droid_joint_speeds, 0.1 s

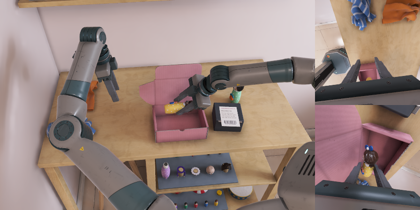R joints 110 9 -108 90 -85 43 166, 672 167 930, 31 49 -81, -92 -4 -38, 48. L joints 101 47 -76 64 97 -110 -69, 691 422 1016, 0 -17 -99, 100 -1 0, 55. Torso joints 561. Base. Camera -142 328 1768, 70 -6 -71, -10 -99 -1

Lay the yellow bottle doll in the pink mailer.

[0.00, -0.01, 0.00, -0.01, 0.02, -0.01, 0.03, 0.70, 0.00, 0.00, 0.00, 0.00, 0.00, 0.00, 0.00, 0.57, 0.000, 0.000, 0.000, 0.00]
